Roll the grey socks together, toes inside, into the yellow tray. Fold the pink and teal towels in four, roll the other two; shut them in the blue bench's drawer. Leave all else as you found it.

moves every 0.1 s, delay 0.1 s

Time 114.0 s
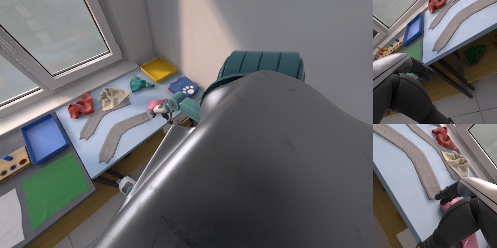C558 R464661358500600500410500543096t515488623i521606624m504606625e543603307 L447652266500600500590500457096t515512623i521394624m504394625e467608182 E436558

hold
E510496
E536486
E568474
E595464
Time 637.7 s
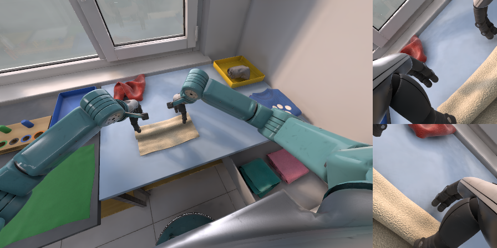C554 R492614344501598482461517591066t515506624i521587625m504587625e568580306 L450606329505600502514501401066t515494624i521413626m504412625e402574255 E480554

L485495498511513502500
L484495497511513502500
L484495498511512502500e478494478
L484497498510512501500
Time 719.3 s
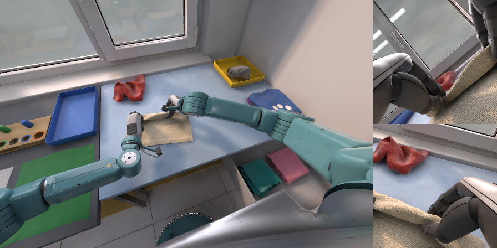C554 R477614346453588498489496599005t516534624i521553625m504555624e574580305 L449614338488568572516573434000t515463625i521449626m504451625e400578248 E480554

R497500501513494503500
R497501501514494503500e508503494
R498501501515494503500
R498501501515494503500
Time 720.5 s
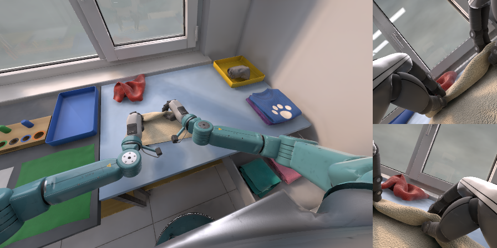C554 R475614348440569541480437575005t517535624i521554625m504555625e579593290 L449614338488568572516573434000t514463625i521449626m504451625e400578248 E480554

R500501499509500503500t499507498
R501501499505500501500i499494498
Rt498506498m500497499
R500500500t498505499i500495498
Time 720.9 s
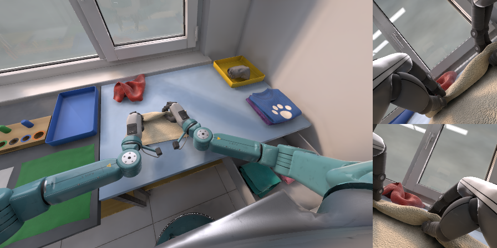C554 R475614348438561549482427566004t517535624i521555626m504555625e578596285 L449614338488568572516573434000t514463625i521449626m504451625e400578248 E480554

Rt498504499m500498499
Rt498503499
Ri499496499
Rt498503499i499497499 L500500501497499499500t502484494i499509496m501502498
L500498502490498497500t501501499i501490502m500488501
L500496502485498496500t501520500i500478502m500473502
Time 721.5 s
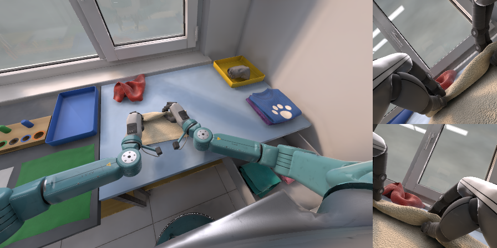C554 R475614348438561550482427566006t517534624i521554626m504555625e578596285 L449614338488571570517571431000t515463625i521449626m504449625e400578249 E480554

Ri500496499 L500497501483499496500t501527500i500473500m500470501
Rt499504499 L500498501483499496500t500524500m500480499
L500498501483500495500t500515499i500486498m500490498e496483511
L500498501483500495500t500512499m500496499
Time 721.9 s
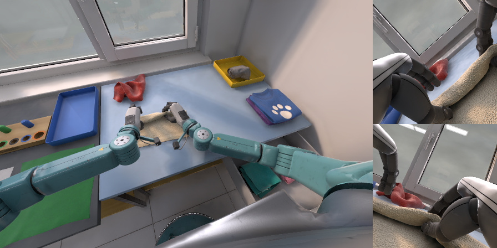C554 R475614348438560550482427566006t517534624i521554626m504555625e578596285 L449613338491586550523551417048t515483625i521422626m504420626e398574252 E480554

Ri500497499 L499496502483500495500t500510499
Rt499503499 L501494503484501494500
Rm500499500 L502493505487502490500t500501500
Ri500498499 L503493508489502488500t500497501
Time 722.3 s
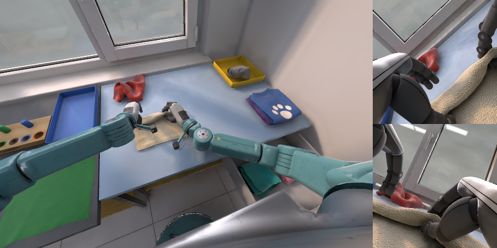C554 R475614348438560550482427566006t517533624i521554626m504555625e578596285 L449612338500596529525528407062t515494624i521417626m504417625e397567256 E480554

L503493508490502487500t500496501
L504493508490501487500
L504495508490501487500
Ri499497499m500498499 L505497508490500487500e503491507
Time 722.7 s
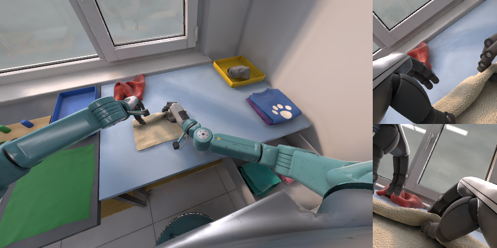C554 R475614348438560550482427566006t517533624i521554625m504555626e578596285 L451609340516597516526511404059t515491625i521417626m504417625e397563258 E480554

Rt499504499 L505498508489500487500
L505499507489499488500
L506500507489499488500
L507501507489499488500
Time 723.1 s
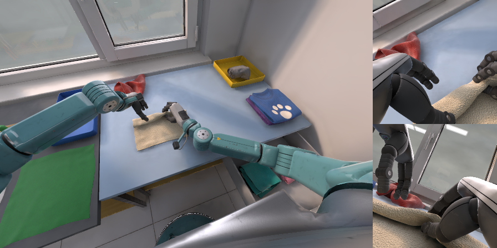C554 R475614348438561550482427566006t517534624i521554625m504555625e578596285 L455608343536593499527488404058t515490625i521417626m504417625e399560261 E480554

L506502507488499489500
L505504507487499490500
L505509506487499491500
L504509504489499493500
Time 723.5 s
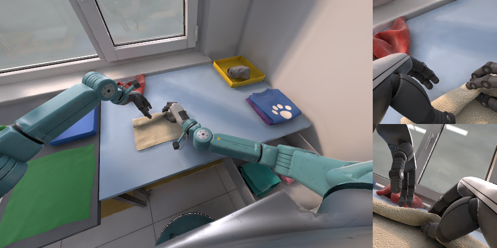C554 R475614348438561550482427566006t517534624i521554625m504555625e578596285 L458609346551584483524467409058t515490625i521417626m504417625e405560265 E480554

hold
L500501500
hold
hold
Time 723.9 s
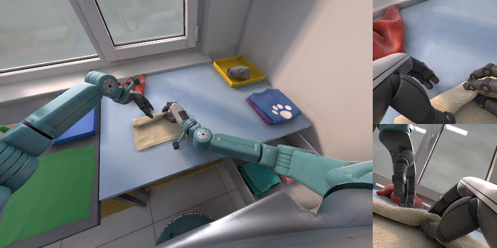C554 R475614348438560550482427566006t517534624i521554625m504555625e578596285 L459611346555581477523459412058t515490625i521417626m504417625e409560268 E480554

L500502497503497501500
L500503495506495502500
L501504493508495502500
L502504493508496502500
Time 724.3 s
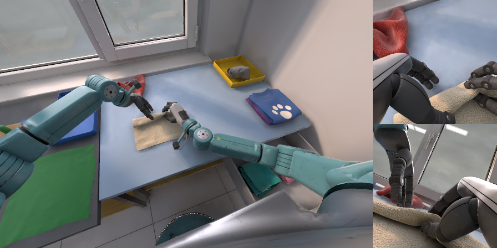C554 R475614348438560550482427566006t517534624i521554625m504555625e578596285 L459612345554582483527463411058t515490625i521417626m504417625e407562266 E480554

L502503495505498502500
hold
L500500500500500500500
hold
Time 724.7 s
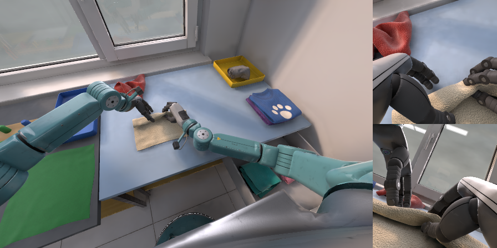C554 R475614348438560550482427566006t517534624i521554625m504555625e578596285 L459613344552585491531471410058t515490625i521417626m504417625e403564263 E480554

hold
Lt500496500i500505500m500506500
L500501500t500490500i500511500m500511500
Lt500489500i500512500m500512500
Lt500489500i500512500m500512500
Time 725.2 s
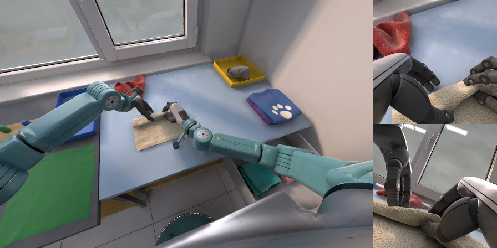C554 R475614348438560550482427566006t517534624i521554625m504555625e578596285 L459613344553585491531471410045t515484625i521424626m504425625e403564263 E480554

Lt500489500i500513500m500512500
Lt500489500i500513500m500513500
Lt500488500i500507500m500506500
Lt500495499i500504499m500503499
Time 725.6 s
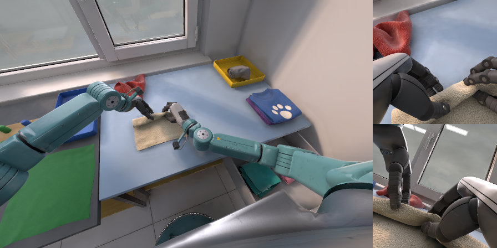C554 R475614348438560550482427566006t517534624i521554625m504555625e578596285 L459613344553585491531471410017t516471625i521439626m504440626e403564263 E480554

Lt500496499i500505499m500503499
Lt500493498i500508498m500505499
Lt500491497i499509498m500505499
Lt501491497m500504499
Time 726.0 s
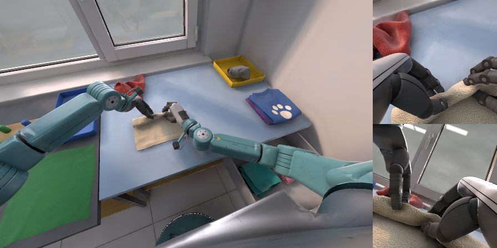C554 R475614348438560550482427566006t517534624i521554625m504555625e578596285 L459613344553585491531471410008t515466624i521444625m504444625e403564263 E480554

Lt501491497i499508497
L500501500m500503499
hold
Li500506498
L500501500
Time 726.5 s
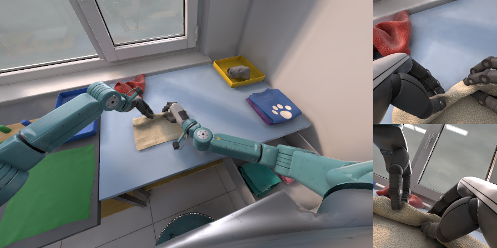C554 R475614348438560550482427566006t517534624i521554625m504555625e578596285 L459613344553585491531471410003t514464623i521446625m504445625e403564263 E480554

hold
L500502500
hold
hold
L500501500
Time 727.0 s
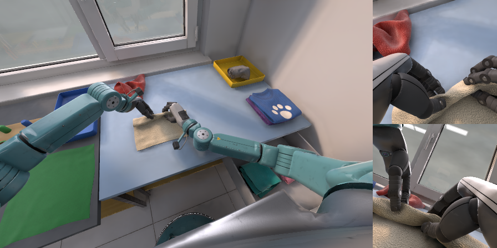C554 R475614348438560550482427566006t517534624i521554625m504555625e578596285 L459614344553585491531471410003t514464623i521446625m504445625e404564263 E480554

hold
L500502500
hold
hold
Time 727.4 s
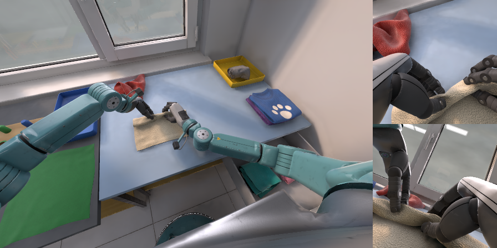C554 R475614348438560550482427566006t517534624i521554625m504555625e578596285 L459615344553585491531471410003t514464623i521446625m504445625e404564263 E480554

hold
L500501500
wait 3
R500497501493500498500t499502500i500499500m500501500 L500500498507500503500e492500494
R500496502486500496500t498493501i501511501m500511501 L500499497515500505500
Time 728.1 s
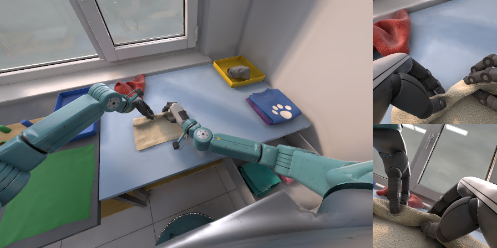C554 R475614348438560550482427566006t517534624i521554625m504555625e578596285 L459615344553585491531471410003t514464623i521446625m504445625e404565263 E480554

R499496502482499495500t498483500i501522500m500522500 L501499496518500506500
R499497501482498494500t499480500i500525500m500518500 L501500496518500506500
R500497501482498494500i500517499m500514499 L502500496518500506500t502494499
R500498501481499494500m500508499 L502499496518500506500
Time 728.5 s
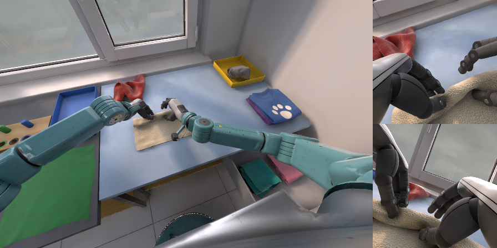C554 R475613348442574534477445580038t515520625i521573626m504573626e580589294 L459615343545589511533495406003t514463623i521446625m504445625e399568257 E480554

R500498501481499494500t500496500 L501499497518500506500
R499498501481499494500t500499500m500503500e496476523 L501500497518500506500e500517485
R500499502481499494500 L501500497518500506500t501495499i499505498
R500499503482499494500 L501500497518500506500t501496499i499505499
